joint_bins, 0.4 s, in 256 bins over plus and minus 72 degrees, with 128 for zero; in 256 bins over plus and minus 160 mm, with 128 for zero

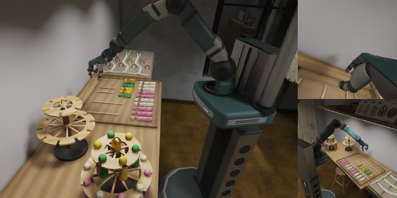R joints 30 38 96 4 7, 633 -315 173, 12 1 -99, 81 -58 9, 19, tips 15 23 124, 15 71 125, 6 43 74. Torso joints 708. Base. Camera 568 741 658, -20 -83 -51, -98 20 6

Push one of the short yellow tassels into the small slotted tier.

142 132 131 121 142 49 128 128 128 128 128 128 128 128 128 128 128 128 128
